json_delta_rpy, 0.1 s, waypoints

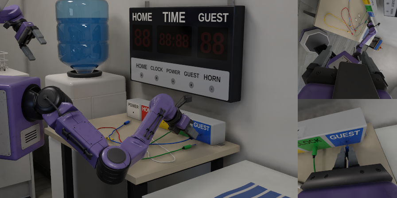R 428 -633 844, 62 -43 -65, -58 -82 0, 13. L 464 60 1150, -22 -67 -71, -19 -69 70, 94. Camera -1030 -910 1305, 93 29 -21, 30 -95 0

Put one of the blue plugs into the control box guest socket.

{"right": {"position": {"x": 12.9, "y": -8.8, "z": 0.2}, "rotation": {"roll": -0.2, "pitch": 0.4, "yaw": 0.5}, "grip": 0.00}, "left": {"position": {"x": 0.1, "y": 0.4, "z": 0.1}, "rotation": {"roll": 0.0, "pitch": 0.0, "yaw": 0.3}}}
